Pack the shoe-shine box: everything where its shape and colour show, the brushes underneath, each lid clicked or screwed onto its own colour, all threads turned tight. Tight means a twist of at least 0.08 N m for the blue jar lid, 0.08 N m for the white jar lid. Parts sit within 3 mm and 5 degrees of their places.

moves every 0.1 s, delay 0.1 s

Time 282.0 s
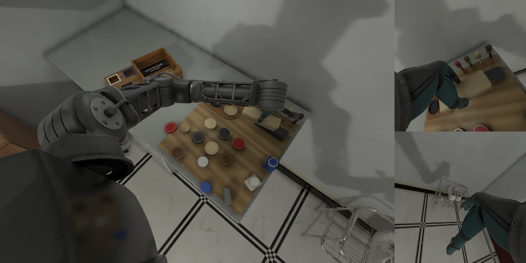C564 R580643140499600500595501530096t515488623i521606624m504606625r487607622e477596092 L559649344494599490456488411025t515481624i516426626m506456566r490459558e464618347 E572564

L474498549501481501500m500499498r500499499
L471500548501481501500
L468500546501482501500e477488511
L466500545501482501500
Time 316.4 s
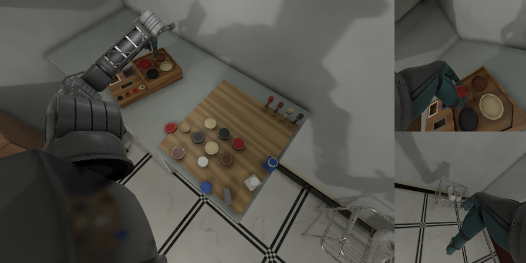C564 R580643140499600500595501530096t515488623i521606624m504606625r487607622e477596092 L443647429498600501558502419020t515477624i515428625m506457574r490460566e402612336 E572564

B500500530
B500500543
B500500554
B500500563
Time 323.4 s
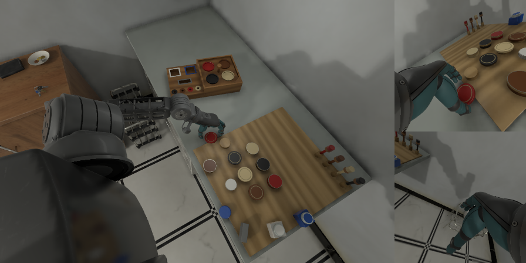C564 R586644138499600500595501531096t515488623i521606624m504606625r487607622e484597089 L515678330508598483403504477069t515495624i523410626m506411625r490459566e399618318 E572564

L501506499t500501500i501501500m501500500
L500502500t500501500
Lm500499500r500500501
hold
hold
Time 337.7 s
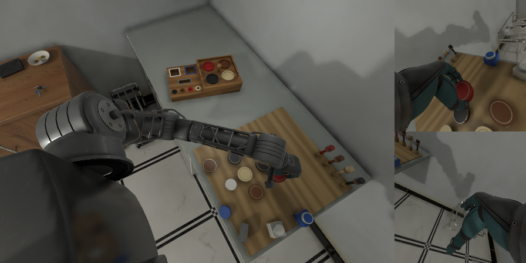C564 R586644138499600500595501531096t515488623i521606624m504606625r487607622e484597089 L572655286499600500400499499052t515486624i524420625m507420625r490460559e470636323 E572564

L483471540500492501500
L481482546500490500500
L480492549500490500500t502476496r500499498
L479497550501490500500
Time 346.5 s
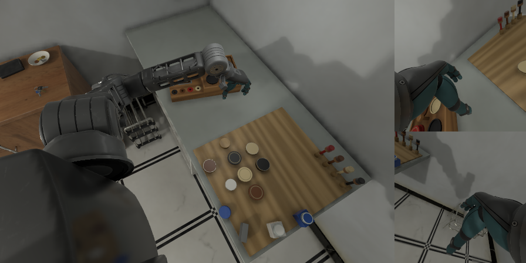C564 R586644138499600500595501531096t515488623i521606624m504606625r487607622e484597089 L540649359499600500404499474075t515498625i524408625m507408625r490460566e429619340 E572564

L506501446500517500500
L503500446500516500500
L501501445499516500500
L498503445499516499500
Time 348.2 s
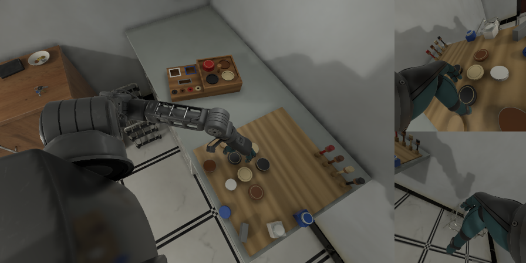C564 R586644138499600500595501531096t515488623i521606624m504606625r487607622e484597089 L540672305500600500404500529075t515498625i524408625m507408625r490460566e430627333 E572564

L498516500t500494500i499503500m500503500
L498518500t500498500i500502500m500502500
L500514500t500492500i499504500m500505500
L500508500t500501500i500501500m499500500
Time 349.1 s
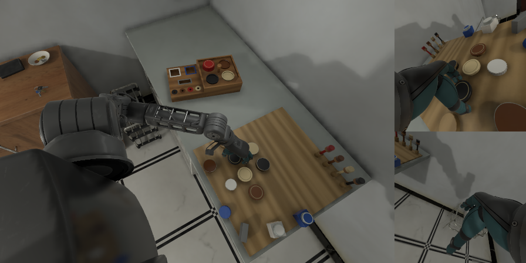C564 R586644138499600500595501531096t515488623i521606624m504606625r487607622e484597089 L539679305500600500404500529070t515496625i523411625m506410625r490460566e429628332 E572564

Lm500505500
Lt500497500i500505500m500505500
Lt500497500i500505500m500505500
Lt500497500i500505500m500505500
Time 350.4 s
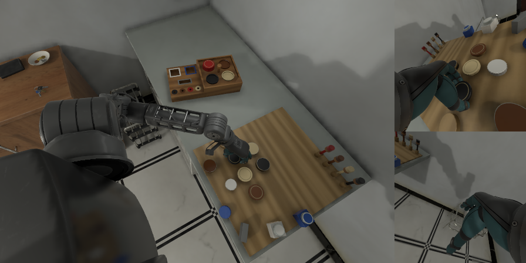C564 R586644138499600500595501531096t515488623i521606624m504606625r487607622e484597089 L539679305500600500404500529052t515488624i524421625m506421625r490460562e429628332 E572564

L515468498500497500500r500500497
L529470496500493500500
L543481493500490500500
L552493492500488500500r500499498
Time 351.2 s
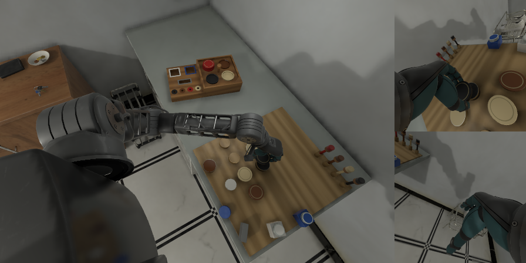C564 R586644138499600500595501531096t515488623i521606624m504606625r487607622e484597089 L567665301500600500400500507051t515488625i524422625m506421625r490459557e457638323 E572564

L504513499500499500500
hold
L500500501
L500500501
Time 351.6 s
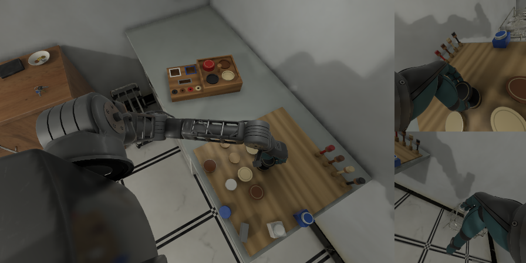C564 R586644138499600500595501531096t515488623i521606624m504606625r487607622e484597089 L571670300500600500400500503051t515488625i524422625m506421625r490458556e461639320 E572564

hold
hold
L496504496501500499500
L492509492
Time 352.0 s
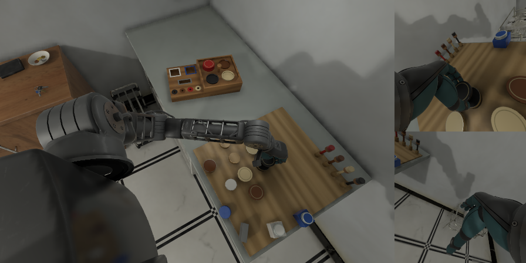C564 R586644138499600500595501531096t515488623i521606624m504606625r487607622e484597089 L571670300500600500400500503051t515488625i524422625m506421625r490458556e460639320 E572564

L491512493
L496510496
L499506499
hold
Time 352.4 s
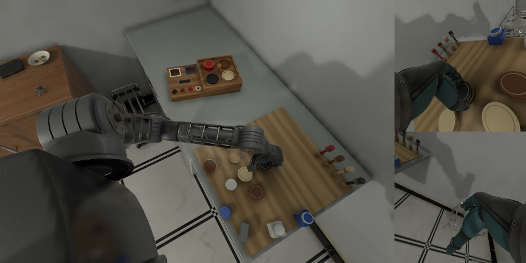C564 R586644138499600500595501531096t515488623i521606624m504606625r487607622e484597089 L569675298501600501400501503051t515488625i524422625m506421625r490458556e457640319 E572564

hold
hold
L500501500
L500503500
L500505500
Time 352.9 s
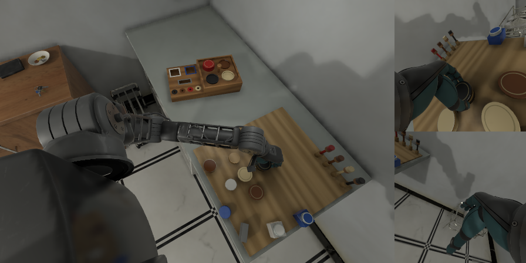C564 R586644138499600500595501531096t515488623i521606624m504606625r487607622e484597089 L568675298501600501400501503051t515488625i524422625m506421625r490458556e457640319 E572564

L500505500t503475496r499499499
L500505500
L500505500
L500505500
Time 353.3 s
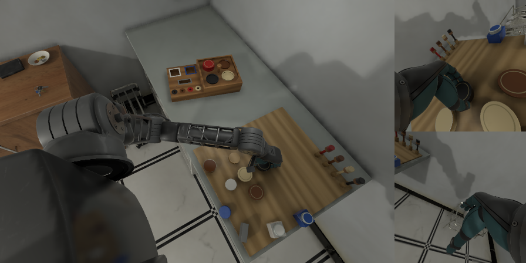C564 R586644138499600500595501531096t515488623i521606624m504606625r487607622e484597089 L569677298501600501400501504051t516488625i524422625m506422625r489457555e456640319 E572564

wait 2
Lt501481498i499509499m500509498
Lt500494500i500503500m500503500
Lt500501500i500499500m500499500
Lt500503500i500497500m500497500
Lt500504500i500495500m500495500
Lt499506500i500491500m500492500r500502504
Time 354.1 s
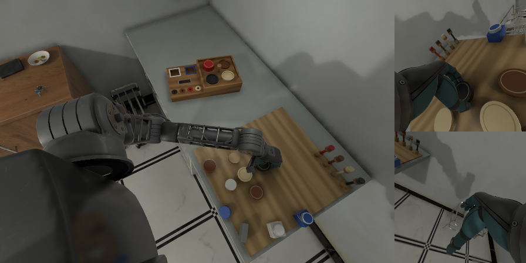C564 R586644138499600500595501531096t515488623i521606624m504606625r487607622e484597089 L569678298501600501400501504056t517491625i524420626m506420626r489457555e456641318 E572564

Lt499503500i500493500r501503506
Lt499500500i500497500m500497500r501502508
L500499500
L499495500r500500504
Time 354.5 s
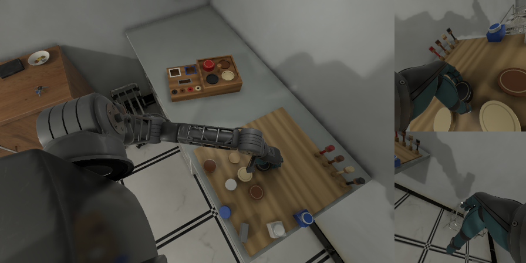C564 R586644138499600500595501531096t515488623i521606624m504606625r487607622e484597089 L569678298501600501400501504067t516495625i524413626m507413626r490460561e456641318 E572564

L499491501r500500503
L499490501
L499490500499500500500
L500494500
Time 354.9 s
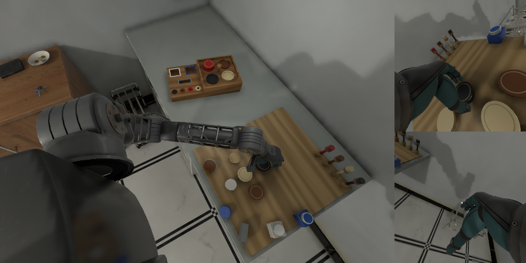C564 R586644138499600500595501531096t515488623i521606624m504606625r487607622e484597089 L568675298501600501400501503065t515493625i524413626m507413626r490460566e456640319 E572564

hold
hold
hold
Lt500490500i500511500m500512500
L499500500
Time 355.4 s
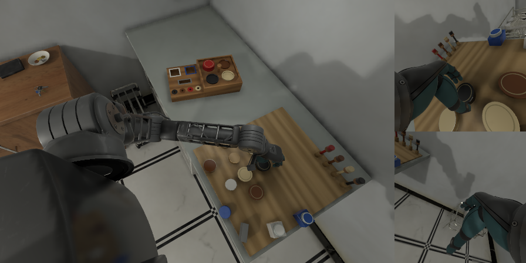C564 R586644138499600500595501531096t515488623i521606624m504606625r487607622e484597089 L568674298501600500400501503065t515493625i524413626m507413626r490460566e456640319 E572564

Lt500490500i499511500m500512500
Lt499491500i499506500
Lt499497500i500505500m500504500
Lt500497500
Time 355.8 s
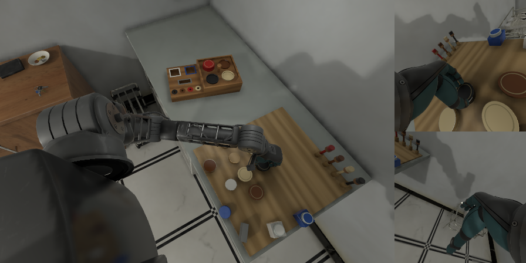C564 R586644138499600500595501531096t515488623i521606624m504606625r487607622e484597089 L568674298501600500400501503039t515481625i523426626m507427626r490460566e456640319 E572564

L500501500t500498499i500503499m500503499
L500504500i500501500m500501500
L500506499
L500507499t500499500i500499500m500499500
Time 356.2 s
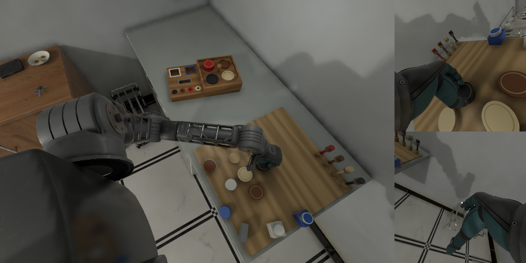C564 R586644138499600500595501531096t515488623i521606624m504606625r487607622e484597089 L568674298501600500400501503034t515479624i524430625m506430625r490460566e456640319 E572564

L499509499500500501500
L498512499
L497514499i500498501m500498501
L497515499t501497500i500497501m500497501
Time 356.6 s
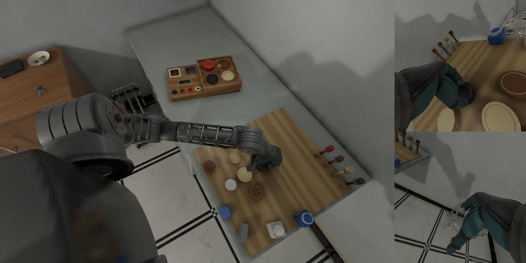C564 R586644138499600500595501531096t515488623i521606624m504606625r487607622e483597088 L568675298502600500400502503034t515480624i524431624m506431624r490460566e456640319 E572564

L496516499t501496500i500496501
L495517499t501495500i500495501m500496501
L495518499t501494500
Lt501495500i500498501m500499501
Lt501491499i500501500m500502500r500500498
Lt501489498i500503500m500504500r500500497
Lt501487498i500503500
L498501499500500501500t501488498i500502500
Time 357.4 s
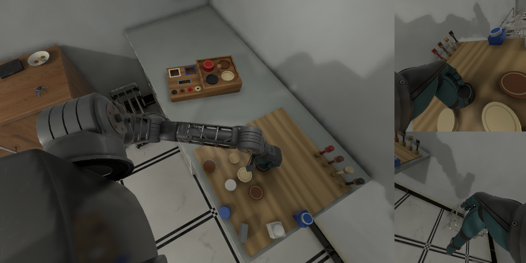C564 R586644138499600500595501531096t515488623i521606624m504606625r487607622e483597088 L569675298502600500400502504035t514481624i523431624m506431624r490459564e456640319 E572564

L496502499t501492499i500499500m500499500r500500501
L496501499t501501500i500496501m500494501r500500502
L496495501t500508501i500494501m500493501r500500503
L497492501500500501500t500509501i500494501
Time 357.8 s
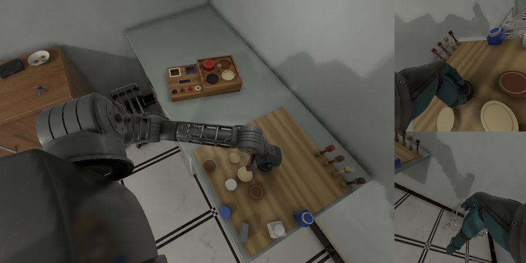C564 R586644138499600500595501531096t515488623i521606624m504606625r487607622e484597089 L568675298501600500400501504027t515472623i524431625m506431624r490460564e456640319 E572564

Lt500504501i500497500
Li500499500
hold
hold
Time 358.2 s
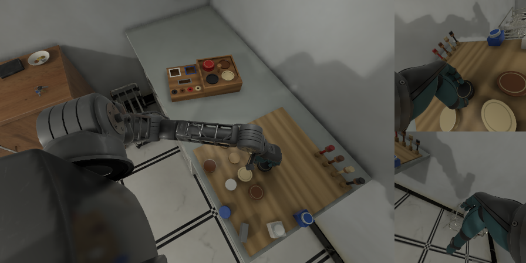C564 R586644138499600500595501531096t515488623i521606624m504606625r487607622e484597089 L567673298500600500400500504040t515481625i524426625m506426625r490460566e456640320 E572564

Lt500511500i500489500m500488500
Lt500516500i500484500m500484500
Li500486500
hold
hold
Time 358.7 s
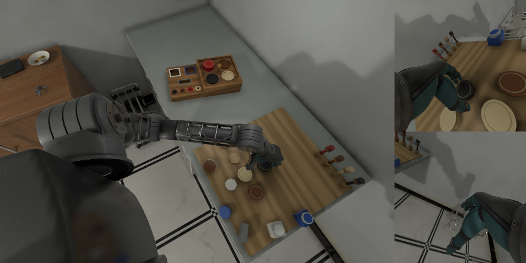C564 R586644138499600500595501531096t515488623i521606624m504606625r487607622e484597089 L567673298500600500400500504069t515495625i524411626m506411625r490460566e456640320 E572564

hold
L503502499
L509507498
L510510498500500501500
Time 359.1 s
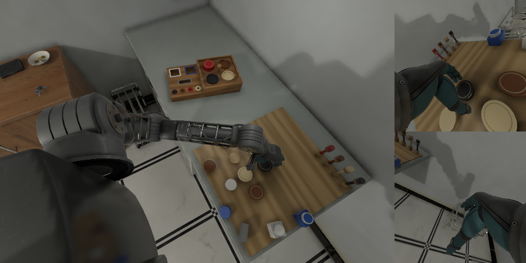C564 R586644138499600500595501531096t515488623i521606624m504606625r487607622e484597089 L568674298500600500400500504071t515497625i524410626m506411625r490460566e456640320 E572564

L506512498
L501510499
L499505500
hold
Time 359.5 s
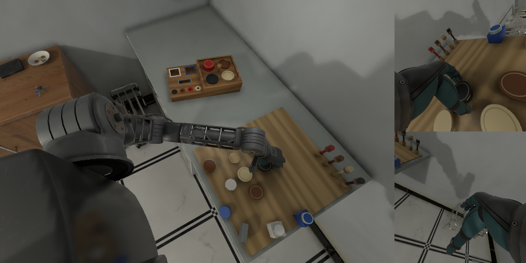C564 R586644138499600500595501531096t515488623i521606624m504606625r487607622e484597089 L570678297499600500400499504071t515497625i524410626m506410625r490460566e458641318 E572564

hold
Lt500496500i500504500m500505500
hold
Li500504500m500505500
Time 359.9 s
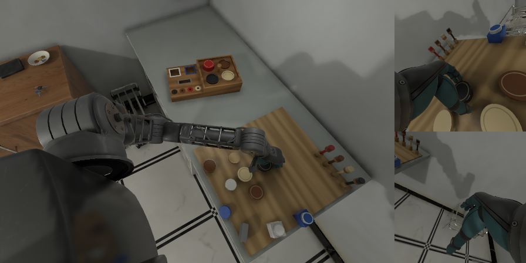C564 R586644138499600500595501531096t515488623i521606624m504606625r487607622e484597089 L570678297499600500400499504068t515495625i524412626m506413625r490460566e458641318 E572564

Lt500497500i500504500m500505500
Lt500497500i500504500m500505500
Lt500497500i500505500m500505500
Lt500497500i500505500m500505500
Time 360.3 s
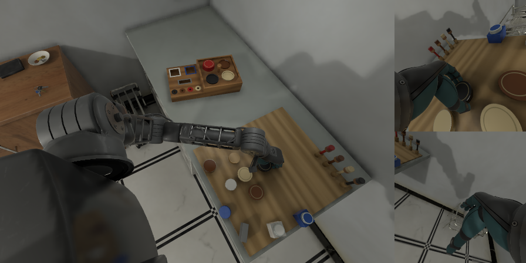C564 R586644138499600500595501531096t515488623i521606624m504606625r487607622e484597089 L570678297499600500400499504059t515491625i524417626m506419625r490460566e458641318 E572564

Lt500496500i500505500m500505500
Lt500501500i500505500m500499500
Li500505500m500499500
Lt500495499i500502499m500503499
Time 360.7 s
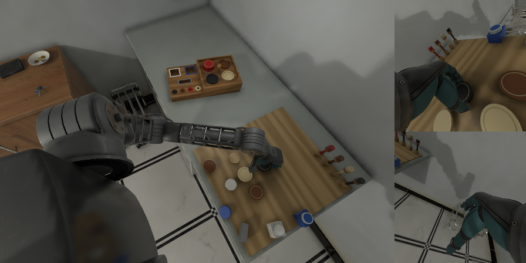C564 R586644138499600500595501531096t515488623i521606624m504606625r487607622e484597089 L570678297499600500400499504055t515492625i524422626m506420626r490460566e458641318 E572564

Lt501484499i499505499m500508498r500500497
Lt501475497i499508498m500512497
Lt501476497i499511499r500500497
L500498500t501476496i499512498m500513497r500500497
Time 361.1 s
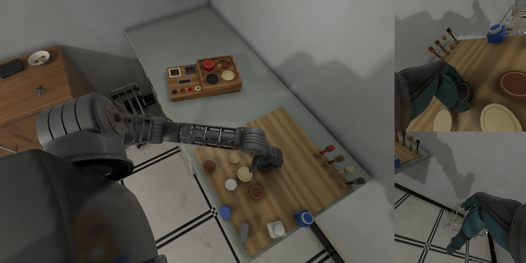C564 R586644138499600500595501531096t515488623i521606624m504606625r487607622e484597089 L570678297499600500400499504052t515489624i524422625m506422625r490459563e458640318 E572564

L500487501r500500497
L500473502i499512498
L498460507r500500497
L494453513500502500500
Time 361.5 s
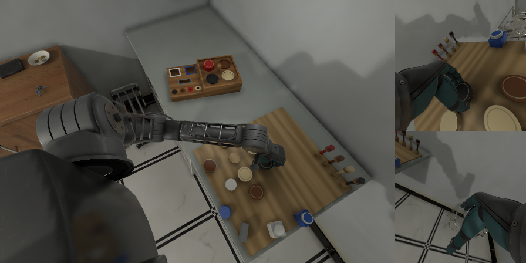C564 R586644138499600500595501531096t515488623i521606624m504606625r487607622e484597089 L569668299500600500400500504051t515489624i524423625m507422625r490459560e460639321 E572564

L488456524500504500500
L484465534500505500500r500499498
L480478542500506500500
L477490547500506500500
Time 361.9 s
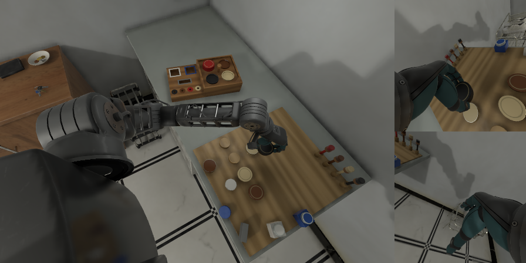C564 R586644138499600500595501531096t515488623i521606624m504606625r487607622e483597089 L564653309500600500400500509051t515489624i524423625m507422625r490459558e457635328 E572564

L476497549500507500500t502476496r500499499
L476499549500507500500e472482518
L477500550500507500500e474483514
L477501550500507500500e476483512
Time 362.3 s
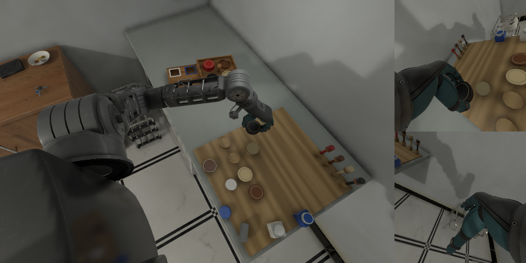C564 R586644138499600500595501531096t515488623i521606624m504606625r487607622e484597089 L554651330500600500402500519051t515489624i524423625m507422625r490458557e445627338 E572564

L476501550500507501500e480483511
L476500550501506501500
L477500550501506500500
L477500549500507500500
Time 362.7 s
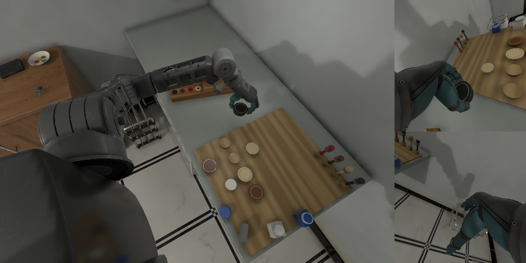C564 R586644138499600500595501531096t515488623i521606624m504606625r487607622e484597089 L543652351500600500404500529051t515489624i524423625m507422625r490458557e436620342 E572564

L476500549500507500500
L476500550501507501500
L476501550500507501500
L477500549500507500500
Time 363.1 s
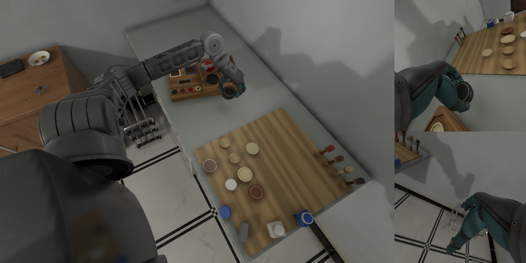C564 R586644138499600500595501531096t515488623i521606624m504606625r487607622e484597089 L533652373500600500408500539051t515489624i524423625m507422625r490458557e433615346 E572564

L477500549501507500500
L477501549501507500500
L478505546500507501500
L481510540500506501500
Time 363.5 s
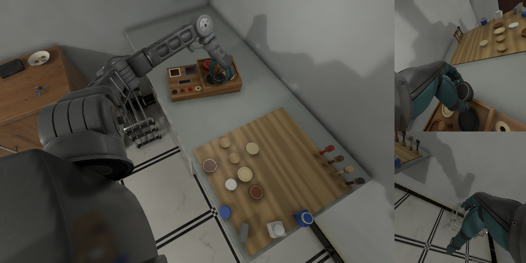C564 R586644138499600500595501531096t515488623i521606624m504606625r487607622e484597089 L523652394500600500413501548051t515489624i524423625m507422625r490458557e436610350 E572564

L488516526501504500500
L494520512
L498514503
L500505500
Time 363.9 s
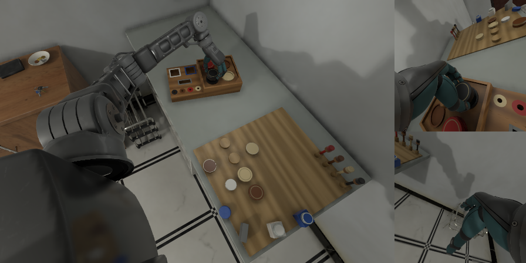C564 R586644138499600500595501531096t515488623i521606624m504606625r487607622e484597089 L518659403500600500415500553051t515489624i524423625m507422625r490458557e442608352 E572564

hold
hold
hold
L500502500
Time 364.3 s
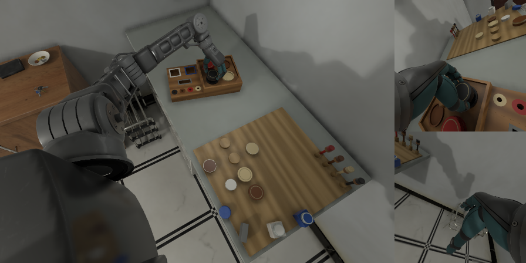C564 R586644138499600500595501531096t515488623i521606624m504606625r487607622e484597089 L518659403500600500415500553051t515489624i524423625m507422625r490458557e442608352 E572564

L500504501500500501500
L500505502
L501505501
L500505500
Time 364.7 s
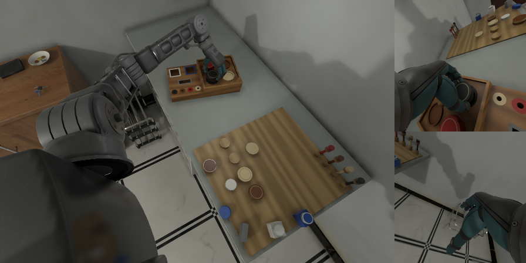C564 R586644138499600500595501531096t515488623i521606624m504606625r487607622e484597089 L518661404499600500415499553051t515489624i524423625m507422625r490458557e443608352 E572564

L500505500
L500505500
L500505500
L500505500
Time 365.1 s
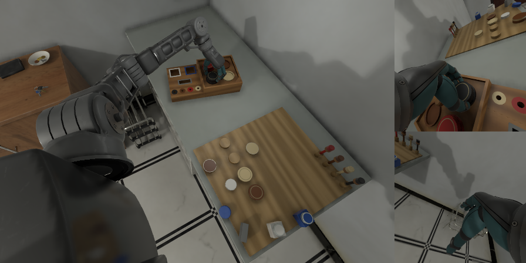C564 R586644138499600500595501531096t515488623i521606624m504606625r487607622e484597089 L518663404499600500415499553051t515489624i524423625m507422625r490458557e444609352 E572564

L500504500
L500502501
hold
L500501500
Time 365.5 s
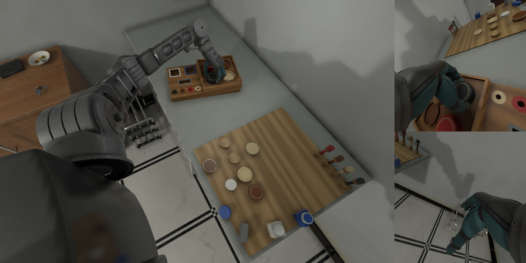C564 R586644138499600500595501531096t515488623i521606624m504606625r487607622e484597089 L518665404499600500415499553051t516489624i524423625m507422625r490458557e444610351 E572564

hold
Lt502482498i499509499m499510498r500499499
Lt501494500i500503500m500503500r500500499
Lt500501500i500499500m500499500r500501500
Lt500503500i500497500m500497500r500501501
Lt500504500i500495500m500495500r500500501
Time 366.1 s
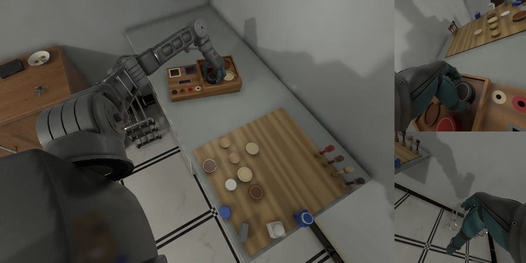C564 R586644138499600500595501531096t515488623i521606624m504606625r487607622e484597089 L518665404499600500415499553055t516491624i524422625m506421625r490458556e444610351 E572564

Lt500509500i500487500m500488500r500501504
Lt499506500i500490500m500490500r500501505
Lt499502500m500494500r500502506
L500498500r500501506
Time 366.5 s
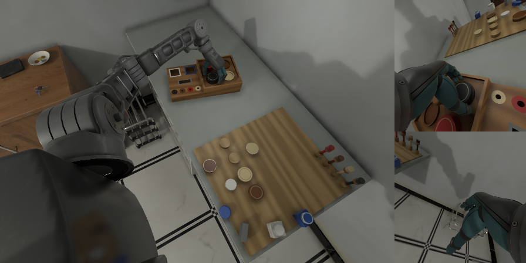C564 R586644138499600500595501531096t515488623i521606624m504606625r487607622e484597089 L518665404499600500415499553073t515498624i524410625m506410625r490459561e444610351 E572564

L500489500
L500479500
L500470501r500500501
L499468500
